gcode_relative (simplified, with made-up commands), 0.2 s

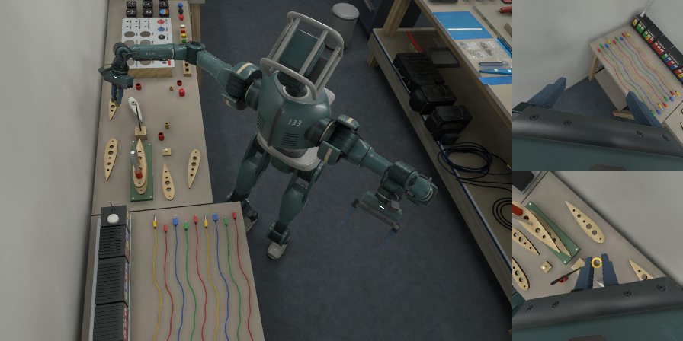R 300 -677 202, 45 8 -89, 18 -98 0, 16. L 361 439 426, 67 0 -74, 0 -100 0, 110. Base. Camera 964 366 1357, -52 -26 -81, -57 82 11

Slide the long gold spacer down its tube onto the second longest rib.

T1 G91 G1 X4.6 Y9.0 Z43.6 A0.5 B0.1 C-1.8 S9.4
